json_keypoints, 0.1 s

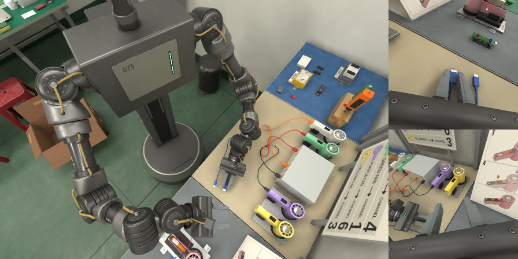R 630 -32 221, 45 67 -59, 83 -55 1, 43. L 537 76 15, 48 -66 -58, -81 -59 0, 15. Base. Camera 593 -111 894, -39 22 -89, 54 84 -2
{"right": {"points": [576.1, -112.9, 291.3, 603.6, -14.8, 220.5, 656.3, -49.7, 220.8]}, "left": {"points": [479.8, 155.0, 84.3, 523.3, 65.4, 15.1, 551.4, 85.8, 15.1]}, "base": [0.0, 0.0, 0.000]}

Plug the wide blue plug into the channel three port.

{"right": {"points": [576.7, -112.8, 291.1, 604.2, -14.7, 220.2, 656.9, -49.6, 220.5]}, "left": {"points": [481.0, 155.5, 86.4, 530.6, 70.7, 16.8, 546.7, 82.5, 16.8]}}
